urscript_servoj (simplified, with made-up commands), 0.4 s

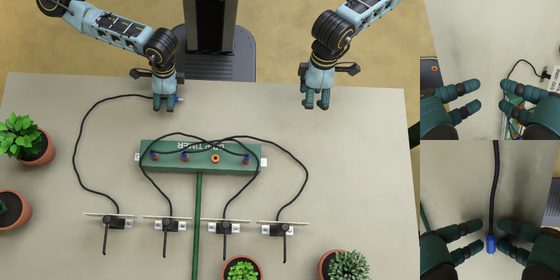R joints 44 35 -66 113 40 -92 -112, 440 -104 -3, 25 -1 -97, -97 3 -25, 18, tips 19 -17 110, 19 17 109, -19 17 109, -19 -17 109. L joints 48 68 -48 123 64 -86 -132, 470 276 116, 34 0 -94, 94 0 34, 26, tips 19 21 109, 19 -21 109, -19 -21 109, -19 21 109. Torso joints 721. Camera 862 32 1058, -28 -1 -96, -4 100 0
right: servoj([0.7693, 0.6196, -1.1578, 1.9759, 0.7056, -1.6130, -1.9567])
right: rq_move(213)
right: set_thumb([0.019, -0.017, 0.110])
right: set_index([0.019, 0.017, 0.109])
right: set_middle([-0.019, 0.017, 0.109])
right: set_ring([-0.019, -0.017, 0.109])
left: servoj([0.8349, 1.1889, -0.8422, 2.1515, 1.1133, -1.5013, -2.3075])
left: rq_move(196)
left: set_thumb([0.019, 0.021, 0.109])
left: set_index([0.019, -0.021, 0.109])
left: set_middle([-0.019, -0.021, 0.109])
left: set_ring([-0.019, 0.021, 0.109])
set_torso([0.721])

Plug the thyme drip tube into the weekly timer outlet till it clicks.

right: servoj([0.7594, 0.6188, -1.1671, 1.9578, 0.6919, -1.5892, -1.9611])
right: rq_move(243)
right: set_thumb([0.019, -0.010, 0.110])
right: set_index([0.019, 0.010, 0.109])
right: set_middle([-0.019, 0.013, 0.109])
right: set_ring([-0.019, -0.013, 0.109])
left: servoj([0.8364, 1.1843, -0.8434, 2.1458, 1.1123, -1.5029, -2.3101])
left: set_thumb([0.019, 0.020, 0.109])
